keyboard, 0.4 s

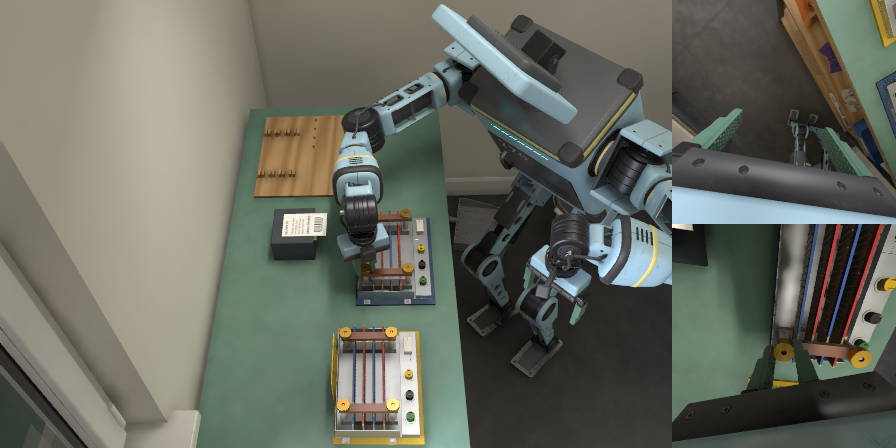R -26 1354 1017, 0 100 1, 95 -1 31, 26. L 365 1244 828, 0 100 1, -65 0 76, 110. Base. Camera 1445, -5 76 65, 100 7 0

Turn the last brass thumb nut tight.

R> f1 q35 z15
